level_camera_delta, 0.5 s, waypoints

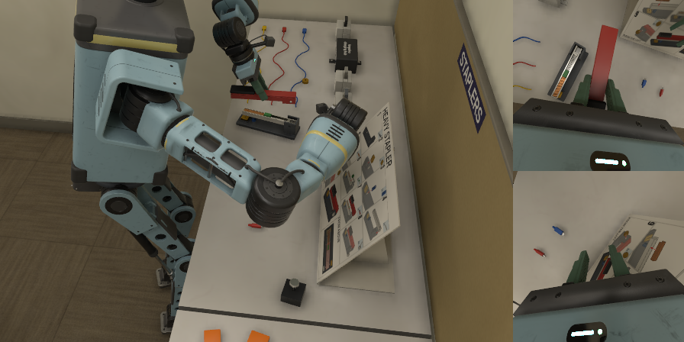R 174 946 953, -19 95 25, 77 -1 63, 38. L 21 881 1174, 45 89 -10, -10 -6 -99, 27. Base. Camera 1087, 0 72 70, 100 0 0

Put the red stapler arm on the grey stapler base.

R499503374485515490500 L514541570497520504490 B500500500
